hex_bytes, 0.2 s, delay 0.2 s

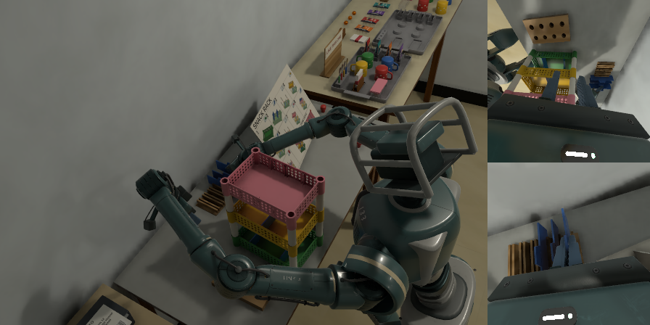R -182 1222 1222, -57 71 40, 58 0 82, 3. L -248 971 789, 29 93 24, -64 0 77, 34. Base. Camera 1291, -7 70 71, 99 10 0

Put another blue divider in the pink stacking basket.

95B6A068D9257FF6D4FFF800800800800800800B15800800800
